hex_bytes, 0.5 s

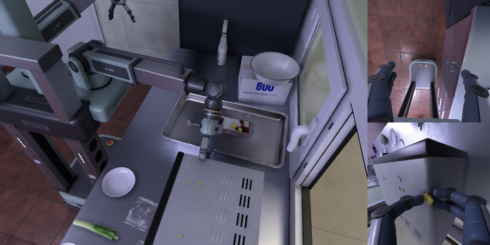R 54 722 473, -18 75 -63, 22 66 72, 16, tips 0 -17 129, 12 16 130, -12 17 130. L -384 676 1453, 0 100 0, 96 0 -28, 126, tips 0 75 145, 12 -74 147, -12 -74 147. Camera 1776, -1 74 67, 100 2 0

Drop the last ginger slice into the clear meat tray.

80D80A7EA8E47FF800EBA8008107FA8007F37FC8007DE7FB800800800800800800000800800800800800800800800800
